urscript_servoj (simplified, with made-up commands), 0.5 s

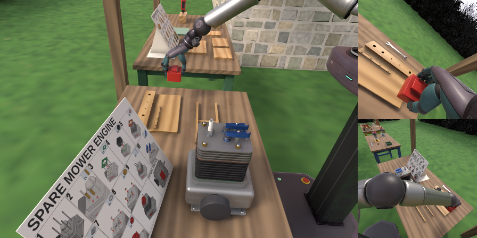R joints 36 72 21 58 3 20 -39, 722 -245 152, 0 0 -100, 100 3 0, 60, tips 15 9 124, 21 84 126, 4 84 125, -12 84 122, -27 83 109. Torso joints 785. Base. Camera 653 784 628, 3 -81 -59, -100 -6 3
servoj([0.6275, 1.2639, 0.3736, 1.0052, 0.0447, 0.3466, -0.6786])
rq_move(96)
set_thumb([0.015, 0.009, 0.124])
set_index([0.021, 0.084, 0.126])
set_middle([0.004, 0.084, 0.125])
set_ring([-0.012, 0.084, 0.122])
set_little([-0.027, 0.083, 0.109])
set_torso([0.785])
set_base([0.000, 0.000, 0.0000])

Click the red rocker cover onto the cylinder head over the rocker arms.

servoj([0.6941, 0.9484, 0.4816, 1.2935, 0.0406, 0.4367, -0.7435])
rq_move(136)
set_thumb([0.014, 0.021, 0.123])
set_index([0.021, 0.079, 0.126])
set_middle([0.004, 0.080, 0.125])
set_ring([-0.012, 0.082, 0.122])
set_little([-0.027, 0.081, 0.109])
set_base([0.000, 0.000, -0.0001])
